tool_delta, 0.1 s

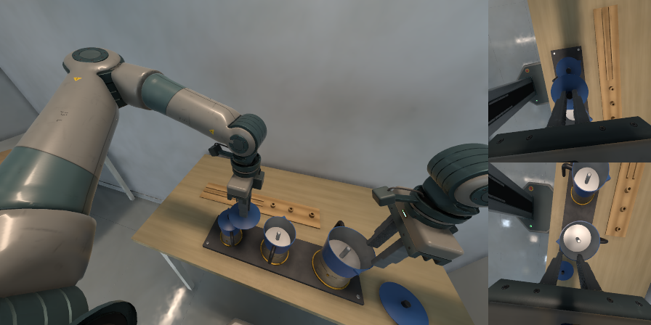R 319 417 167, -1 100 0, 31 0 95, 36. L 2 425 293, -1 100 0, 32 0 95, 15. Base. Camera 642, 0 63 78, 100 0 0

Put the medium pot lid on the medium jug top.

R430495523500499501500 L430503503500499500493 B500500500
